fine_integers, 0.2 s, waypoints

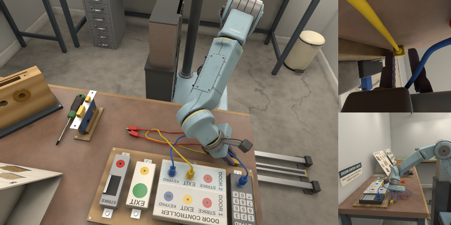R 108 -476 21, 68 -14 -72, 20 98 -1, 20. Base. Camera -69 -793 598, -4 63 -78, 99 14 6
10844,-47578,2079,2366,23632,-1039,2019,0,0,0

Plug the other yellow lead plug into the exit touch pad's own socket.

11372,-47781,1479,2372,23631,-1032,2019,15,-3,6
